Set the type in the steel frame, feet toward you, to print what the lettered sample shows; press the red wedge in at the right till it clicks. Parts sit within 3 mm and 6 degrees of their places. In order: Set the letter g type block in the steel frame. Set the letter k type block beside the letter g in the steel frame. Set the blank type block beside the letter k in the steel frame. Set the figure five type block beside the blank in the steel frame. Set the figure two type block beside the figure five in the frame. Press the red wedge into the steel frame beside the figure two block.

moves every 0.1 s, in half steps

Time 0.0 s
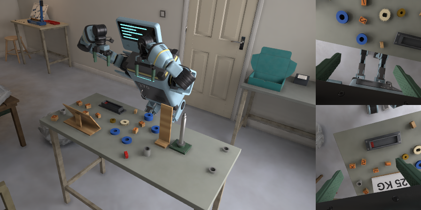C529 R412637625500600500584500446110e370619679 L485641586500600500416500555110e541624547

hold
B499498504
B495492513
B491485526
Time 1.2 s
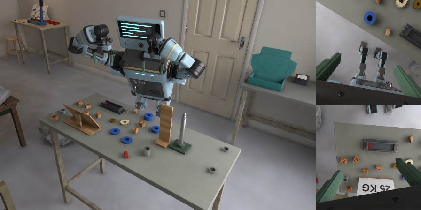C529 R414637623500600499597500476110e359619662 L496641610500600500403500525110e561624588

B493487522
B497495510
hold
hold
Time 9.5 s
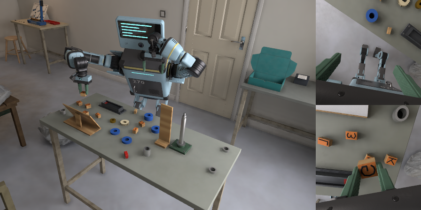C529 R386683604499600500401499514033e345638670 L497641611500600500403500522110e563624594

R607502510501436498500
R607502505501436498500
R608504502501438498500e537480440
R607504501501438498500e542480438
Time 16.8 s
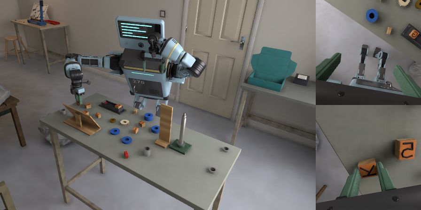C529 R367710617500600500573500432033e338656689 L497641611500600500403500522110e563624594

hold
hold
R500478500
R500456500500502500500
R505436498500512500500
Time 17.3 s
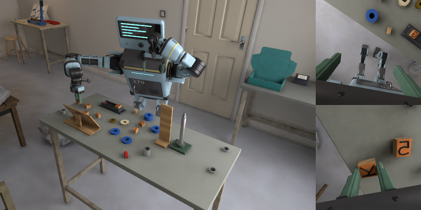C529 R367705617500600500573500432033e338655689 L497641611500600500403500522110e563624594

R516426498500526500500
R539424495500540500500
R564430493500550500500e509468458
R585448489500552500500e516460444
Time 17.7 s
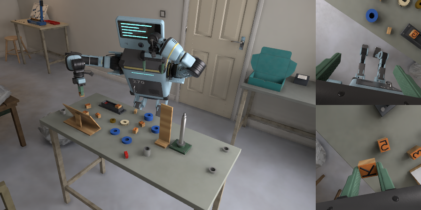C529 R376689616500600499551500414033e339650683 L497641611500600500403500522110e563624594

R596466490500552500500
R601482489501552498500
R603490488501552498500
R603498488501552498500
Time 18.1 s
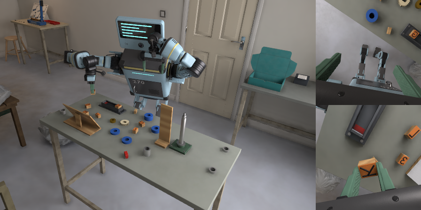C529 R398684613500600500513500401033e344643668 L497641611500600500403500522110e563624594

R603504488500554500500e541468426
R603512488498554499500e547470427
R599520489498552499500e554476427
R585532489501548498500e550486437
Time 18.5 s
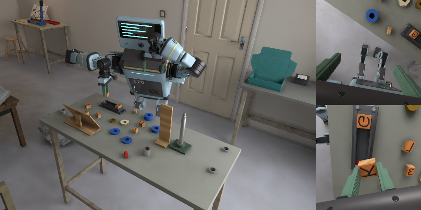C529 R421686611500600500474500404033e354637651 L497641611500600500403500522110e563624594

R569540491501544498500
R544544493498536499500
R520542498498524499500
R509526500498514499500
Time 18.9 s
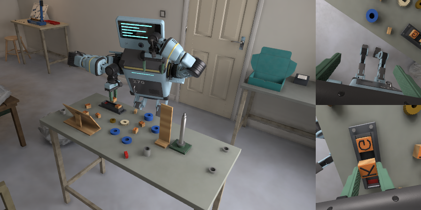C529 R431696609500600500449500414033e361638642 L497641611500600500403500522110e563624594

R502508501500504500500
hold
hold
R502506496
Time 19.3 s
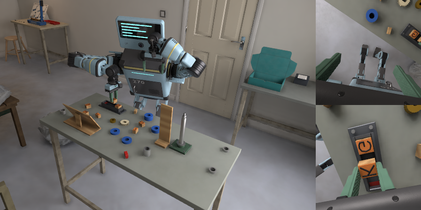C529 R432697609500600500447500415033e361638641 L497641611500600500403500522110e563624594

R505514493
R507520494
R504524495500502500500
R501522498
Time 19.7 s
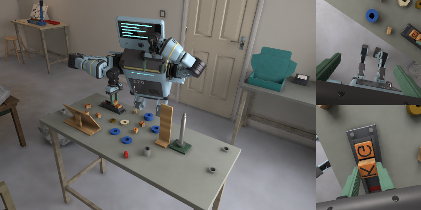C529 R433701608500600500447500415033e362640640 L497641611500600500403500522110e563624594

R501516498
R503514499
R503514499
R503512499
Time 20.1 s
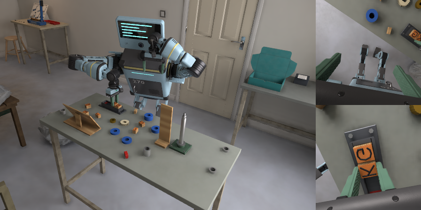C529 R433704608500600500447500415033e362642639 L497641611500600500403500522110e563624594

R503506499
R501504498
R500504500
hold
hold
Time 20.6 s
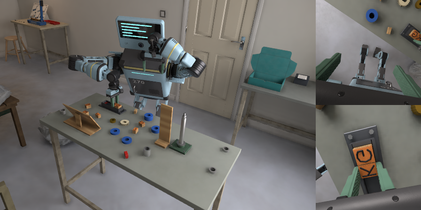C529 R433705607500600500447500415033e363642638 L497641611500600500403500522110e563624594

R500500500
hold
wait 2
R500500500500500500517 L516500488e521498507
R500498500 L534502471e544498515
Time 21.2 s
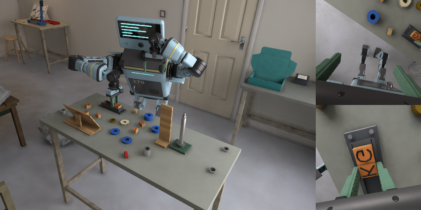C529 R433705607500600500447500415042e363642638 L499641609500600500403500522110e565624595

R501484498 L549504458e558500521
R501464498500498500500 L560504448e567502527
R505444498500494500500 L572504440e572500536
R514432497502490501500 L579506434e571504538
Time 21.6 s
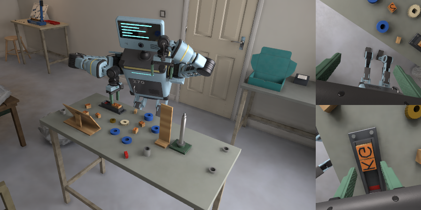C529 R434696607500600500449500414050e363639639 L513642597499600500403499522110e579624600

R538432493502484501500 L582506433e564504539
R562440488500482500500 L579506434499500497500e554502537
R580462487500482500500 L573506438e543502532
R590484485500480500500 L566506444e534500528
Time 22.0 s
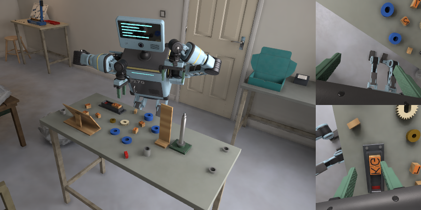C529 R449685604500600501462500408050e374632632 L529644582500600500403500522110e592625608

R590504483500480500500 L552504455e523500521
R588520484500480500500 L539502467e514500513
R571540487500482500500 L519502482e507500505
R552552492498484499500 L504500495
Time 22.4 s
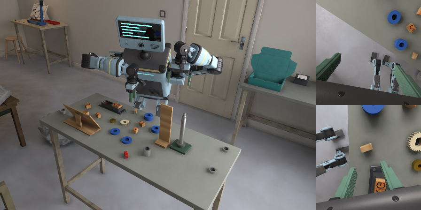C529 R466691601499600501475501403050e391633622 L536644576500600500403500522110e595625611

R528552495498488499500 L500500500500500500500
R510544498500492500500
R503526499501496498500
hold
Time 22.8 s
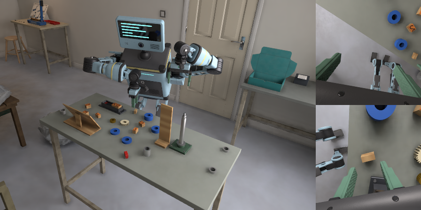C529 R469699600500600501481501402050e394638619 L536644576500600500403500522110e596626611

hold
hold
R500512500500498500500
R503526499499496502500
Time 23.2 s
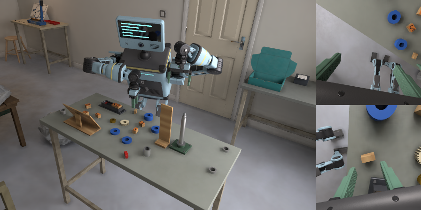C529 R469700600500600501482501402050e394639619 L536644576500600500403500522110e596626611

R503534499499496502500
R503536499498496499500
R502534501
R500526500
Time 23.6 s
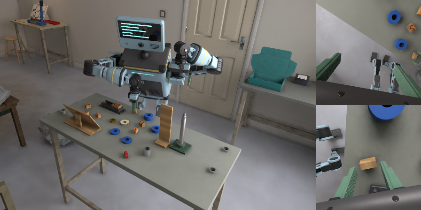C529 R469708600500600500484500401050e395643618 L536644576500600500403500522110e596626611

R500518500
R500512500
R500506500
R500502500
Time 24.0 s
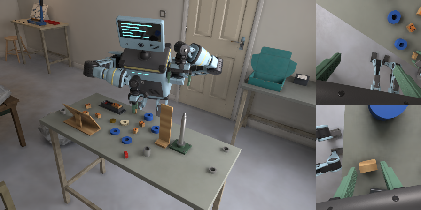C529 R469710600500600500484500401050e395644618 L536644576500600500403500522110e596626611

R500500500500500500472
hold
hold
hold
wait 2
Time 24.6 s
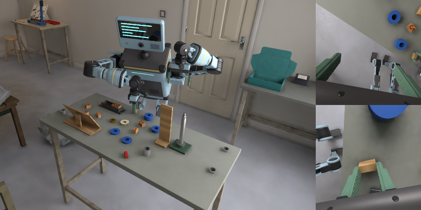C529 R469710600500600500484500401033e395644618 L536644576500600500403500522110e596626611

R500482500
R500460500
R497440501500504500500e500462509
R491430500500510500500e494458513
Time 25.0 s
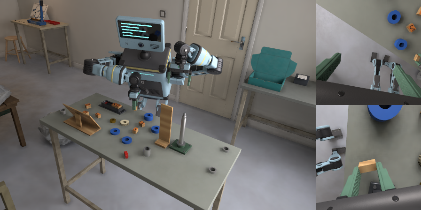C529 R469702600500600500483500401033e394640619 L536644576500600500403500522110e596626611

R476424505500514500500e476460520
R456426511500516500500e459458530
R434442517500518500500
R419462521502518501500
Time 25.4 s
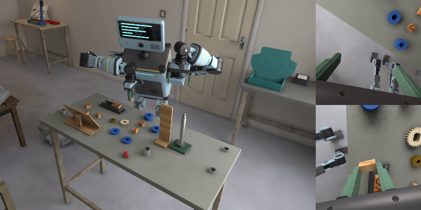C529 R460687603500600499471499404033e385631625 L536644576500600500403500522110e596626611

R411480524502516501500
R408494525502518501500
R409508524500518500500
R412520522500516500500e426516559
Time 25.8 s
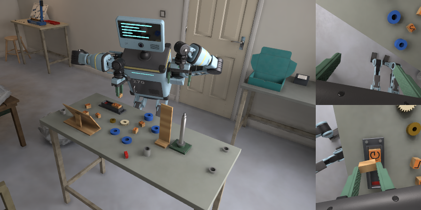C529 R440685608500600499458500409033e367633637 L536644576500600500403500522110e596626611

R424534519502516501500
R443544515502514501500
R466546509499512502500 L500500500
R485540504499508502500
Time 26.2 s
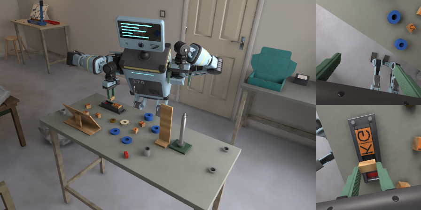C529 R427694612500600499449500414033e357638646 L536644576500600500403500522110e596626611

R497524503500504500500
R500508500
hold
hold
R502506496
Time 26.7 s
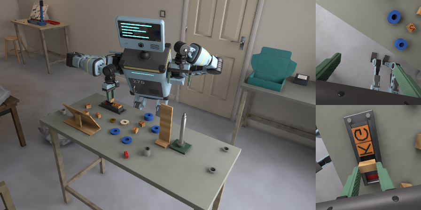C529 R426697612500600499447500415033e356640646 L536644576500600500403500522110e595626611

R504512495
R503518497
R503520497
R503520499
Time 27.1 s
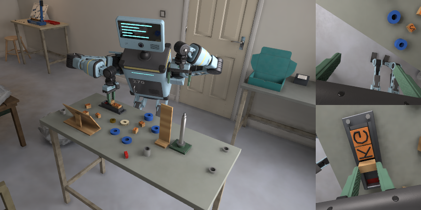C529 R427700611500600500447500415033e357642645 L536644576500600500403500522110e595626611

R503516499
R503514499
R503514499
R503510499
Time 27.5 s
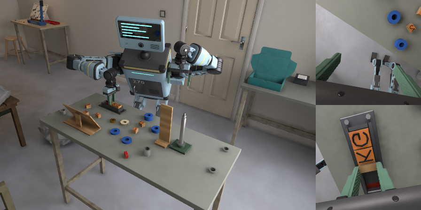C529 R427704611500600500447500415033e357644644 L536644576500600500403500522110e595626611

R503506499
R501504498
R500504500
hold
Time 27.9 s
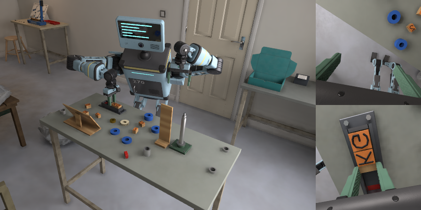C529 R428705611500600499447500415033e358644643 L536644576500600500403500522110e595626611

hold
R503484499505502504500e512480492
R501470498507502510500
R491464505508500512500
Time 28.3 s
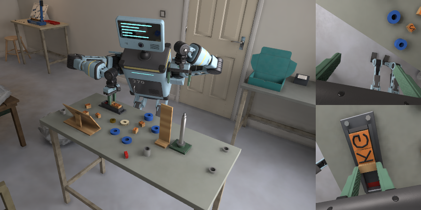C529 R428702611497600502446500416033e360641642 L536644576500600500403500522110e596625611

R482470512509500510500
R483482508504500506500
R492494503501500503500
hold
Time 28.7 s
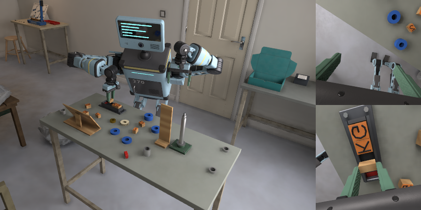C529 R425698613492599506446501416033e360638643 L536644576500600500403500522110e596626611

R502500501
hold
R503504499498500495500
R508510497493500490500
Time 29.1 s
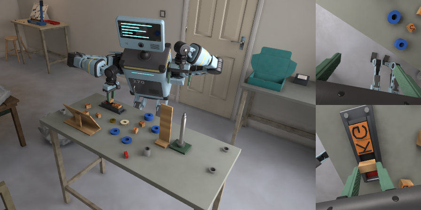C529 R426698612493600505446501416033e359639643 L536644576500600500403500522110e596626611

R511514496492500488500
R511516494492498488500
R506518496
R503516499
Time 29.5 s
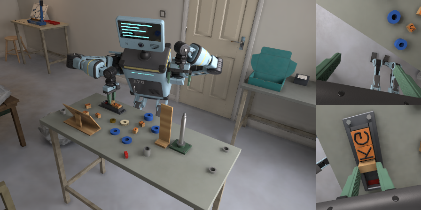C529 R427701611500600500447500415033e357642644 L536644576500600500403500522110e596626611

R503516499
R503514499
R503512499
R503508499
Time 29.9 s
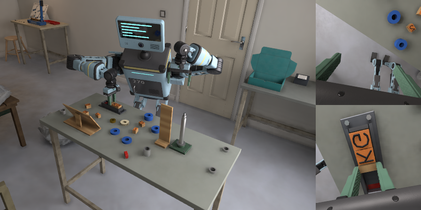C529 R428704611500600500447500415033e358644644 L536644576500600500403500522110e596626611

R502504501
R500504500
hold
hold
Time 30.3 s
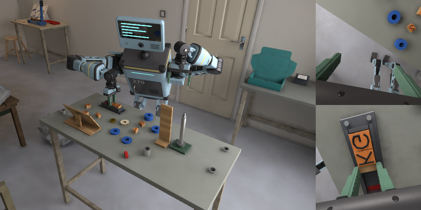C529 R428705611500600500447500415033e358644643 L536644576500600500403500522110e596626611

R499500502500500500517
hold
R500500500
hold
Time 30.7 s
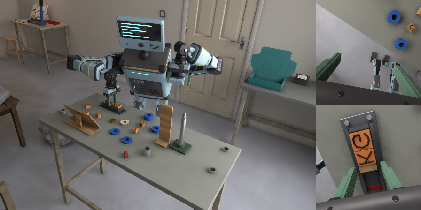C529 R428705611500600500447500415050e358644643 L536644576500600500403500522110e596626611

R500496500
R500480500
R500460500500502500500
R492438499500506500500e498466514
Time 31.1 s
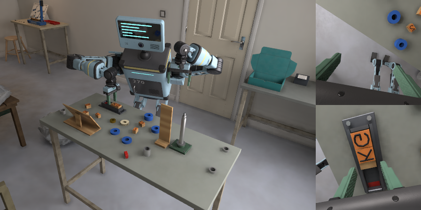C529 R428701611500600500447500415050e358642644 L536644576500600500403500522110e596626611

R479426497500510500500e491464525
R451432498500514500500e474478543
R423446497500518500500e460490561
R406468496500518500500e455506568
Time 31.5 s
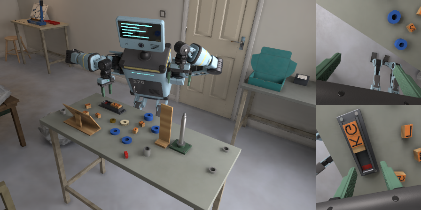C529 R418686611501600500438500422050e353637654 L536644576500600500403500522110e596626611

R399488497502516501500e458516567
R399506497502516501500
R401518496500518500500
R416538498500516500500
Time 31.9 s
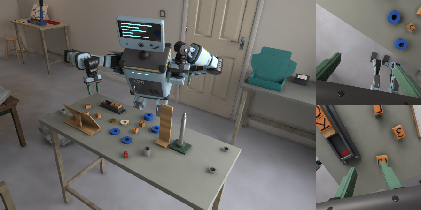C529 R395686611501600500428501430050e344642668 L536644576500600500403500522110e596626611

R435552498499514502500
R464552497501512503500
R485544500501508503500
R496526500
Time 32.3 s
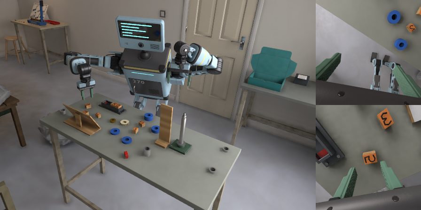C529 R386697610500600501422500437050e341648673 L536644576500600500403500522110e596626611

hold
hold
hold
R499512497
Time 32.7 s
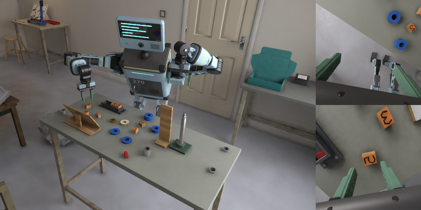C529 R386698610500600500422500437050e341648674 L536644576500600500403500522110e596626611

R498526495
R500536496
R499538497e500504500
R499534497498500499500
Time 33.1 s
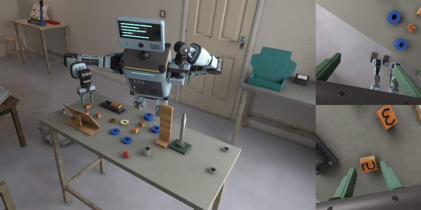C529 R385706609500600500422500437050e341650673 L536644576500600500403500522110e595626611

R501524498
R500518500
R500512500
R500506500
